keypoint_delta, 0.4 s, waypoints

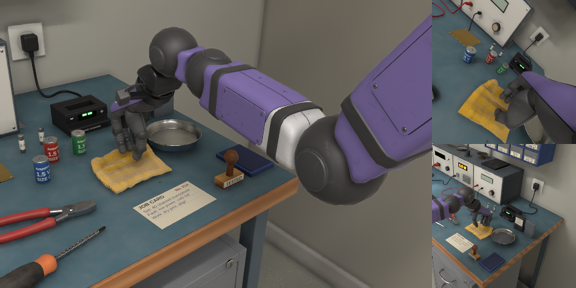R -130 432 755, 4 100 -5, -69 6 72, 22, tips 15 29 122, 21 67 123, 4 66 123, -13 66 119, -28 68 108. Camera 1331, 3 48 88, 100 -7 0

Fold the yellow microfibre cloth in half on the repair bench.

R515526482482502516510499487t501517494i500490498m500495499r500499500l501499500
